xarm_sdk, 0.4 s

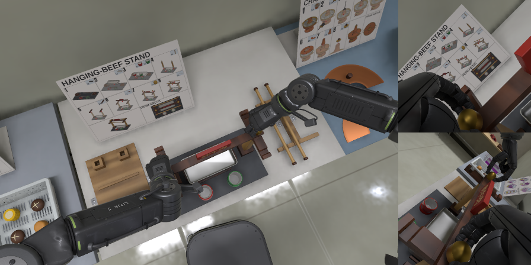R 515 -139 267, 0 -1 -100, -17 98 -1, 22, tips 12 22 104, 20 56 105, 4 56 105, -8 34 49, -18 33 45. L 464 156 266, -2 1 -100, -100 -9 2, 22, tips 12 -21 104, 21 -55 105, 5 -56 105, -8 -34 49, -18 -33 44. Base. Camera 329 95 1047, 27 -7 -96, -25 -97 0
right.set_servo_cartesian([514.9, -138.9, 266.8, -179.5, -0.2, -170.1])
right.set_gripper_position(229)
right.move_thumb(12.3, 21.7, 104.3)
right.move_index(20.4, 56.2, 105.0)
right.move_middle(4.4, 55.9, 105.2)
right.move_ring(-8.2, 33.7, 49.5)
right.move_little(-17.8, 33.2, 44.6)
left.set_servo_cartesian([463.8, 156.3, 266.3, 179.1, 0.5, -85.0])
left.set_gripper_position(229)
left.move_thumb(12.4, -21.3, 104.2)
left.move_index(20.6, -55.3, 105.3)
left.move_middle(5.1, -55.9, 105.0)
left.move_ring(-8.3, -33.7, 49.1)
left.move_little(-17.9, -33.0, 44.1)
base.move(0.0, 0.0, 0.0)

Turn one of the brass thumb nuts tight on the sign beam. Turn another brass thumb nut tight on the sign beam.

right.set_servo_cartesian([515.0, -137.1, 267.2, -179.7, 0.2, -214.4])
right.set_gripper_position(72)
right.move_thumb(15.3, 40.7, 98.4)
right.move_index(18.4, 47.2, 103.0)
right.move_middle(4.4, 46.8, 102.1)
right.move_ring(-8.2, 34.8, 48.2)
right.move_little(-17.8, 34.2, 43.2)
left.set_servo_cartesian([463.4, 159.4, 265.6, 179.2, 0.1, -135.7])
left.set_gripper_position(76)
left.move_thumb(13.4, -38.1, 99.3)
left.move_index(18.3, -47.3, 102.3)
left.move_middle(5.1, -47.9, 102.0)
left.move_ring(-8.4, -34.6, 48.3)
left.move_little(-18.1, -34.7, 42.6)
base.move(-0.1, 0.0, 0.0)
